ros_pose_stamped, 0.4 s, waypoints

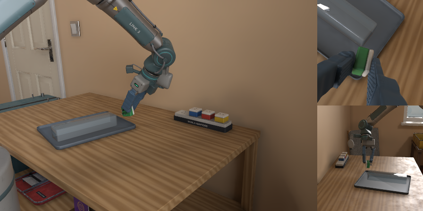R 595 -171 865, 10 58 -81, 99 -9 6, 24. Base. Camera -248 -686 1152, 87 41 -28, 43 -90 -2
pose: {position: {x: 0.5948, y: -0.1712, z: 0.8653}, orientation: {x: -0.695, y: -0.650, z: -0.244, w: 0.186}}
gripper: {position: 0.0245}
base: {forward: 0.0000, left: 0.0000, turn_left: 0.000}

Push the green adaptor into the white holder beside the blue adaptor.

pose: {position: {x: 0.6076, y: -0.2004, z: 0.8782}, orientation: {x: -0.616, y: -0.783, z: -0.084, w: -0.010}}
gripper: {position: 0.0000}
base: {forward: 0.0001, left: 0.0000, turn_left: 0.000}
